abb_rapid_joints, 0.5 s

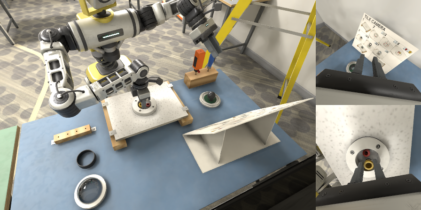R joints 75 13 -85 108 -103 96 14, 333 19 86, 0 0 -100, 99 -17 0, 28. L joints 134 67 -108 129 68 -88 -102, 452 305 341, 72 27 -64, 34 -94 -1, 24. Torso joints 408. Base. Camera 814 -197 705, -54 34 -77, 53 85 1
T_ROB_R: MoveAbsJ [75.3,12.7,-85.0,108.5,-103.1,96.2,14.0], vmax, fine, tool0;
T_ROB_R: g_MoveTo 27.7;
T_ROB_L: MoveAbsJ [134.1,67.3,-108.2,129.2,67.9,-88.2,-101.9], vmax, fine, tool0;
T_ROB_L: g_MoveTo 24.3;
Set_torso [407.9];
Set_base [0.0,0.0,0.0];

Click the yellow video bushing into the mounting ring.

T_ROB_R: MoveAbsJ [74.4,12.8,-85.9,108.2,-104.3,95.3,13.8], vmax, fine, tool0;
T_ROB_R: g_MoveTo 0.0;
Set_base [-0.2,-0.1,0.0];
